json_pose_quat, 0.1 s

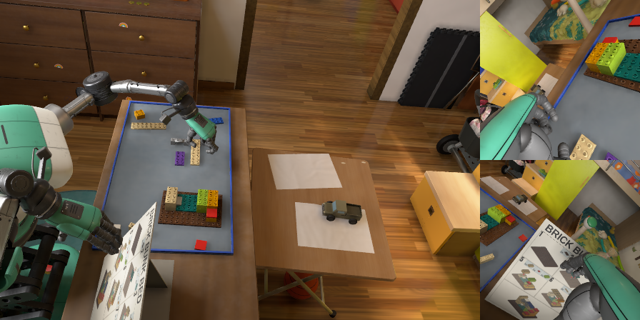R 423 -206 1032, 0 0 -100, 100 0 0, 96, tips 15 -12 123, 21 106 124, 4 106 125, -13 107 122, -28 104 102. L 657 277 850, 0 5 -100, -90 43 2, 22, tips 16 -21 106, 17 -73 108, 6 -44 74, -10 -40 66, -21 -39 60. Base. Camera 648 -717 1821, 10 70 -71, 99 -3 11
{"right": {"position": [0.423, -0.206, 1.032], "rotation": [0.001, -0.707, -0.707, 0.000], "gripper": 0.096, "thumb": [0.015, -0.012, 0.123], "index": [0.021, 0.106, 0.124], "middle": [0.004, 0.106, 0.125], "ring": [-0.013, 0.107, 0.122], "little": [-0.028, 0.104, 0.102]}, "left": {"position": [0.657, 0.277, 0.850], "rotation": [0.013, -0.532, 0.846, 0.021], "gripper": 0.022, "thumb": [0.016, -0.021, 0.106], "index": [0.017, -0.073, 0.108], "middle": [0.006, -0.044, 0.074], "ring": [-0.010, -0.040, 0.066], "little": [-0.021, -0.039, 0.060]}, "base": [0.000, 0.000, 0.000]}

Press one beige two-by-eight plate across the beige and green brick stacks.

{"left": {"position": [0.649, 0.299, 0.842], "rotation": [0.007, -0.600, 0.800, 0.019], "index": [0.017, -0.073, 0.107]}}
